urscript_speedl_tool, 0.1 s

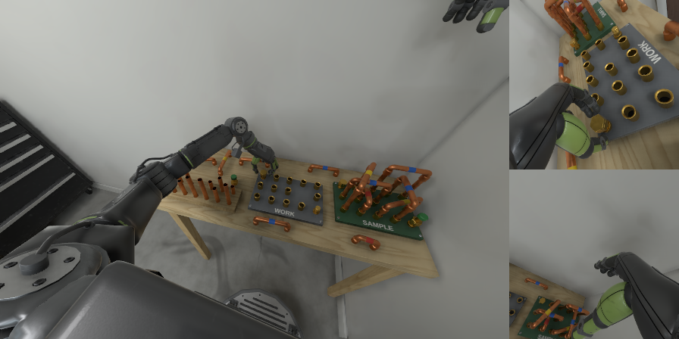R 341 35 361, 0 100 -1, 36 0 93, 96, tips 15 -12 123, 21 106 124, 4 106 125, -13 107 122, -28 104 102. L 36 522 465, -1 100 0, -99 -1 11, 38, tips 16 -19 124, 23 -73 125, 6 -72 125, -10 -41 60, -22 -40 55. Base. Camera 557, 0 74 67, 100 0 0

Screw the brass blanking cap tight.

speedl(in_tool([0.000, 0.000, 0.000, 0.00, 0.00, 0.00]), a=5) # right
rq_move(0) # right
set_thumb([0.000, 0.000, 0.000]) # right
set_index([0.000, 0.000, 0.000]) # right
set_middle([0.000, 0.000, 0.000]) # right
set_ring([0.000, 0.000, 0.000]) # right
set_little([0.000, 0.000, 0.000]) # right
speedl(in_tool([0.000, 0.000, 0.000, 0.02, 0.00, -1.77]), a=5) # left
rq_move(157) # left
set_thumb([0.000, 0.000, 0.000]) # left
set_index([-0.003, 0.012, 0.000]) # left
set_middle([0.000, 0.000, 0.000]) # left
set_ring([0.000, 0.002, 0.010]) # left
set_little([0.000, 0.000, 0.000]) # left
set_base([0.000, 0.000, 0.00])
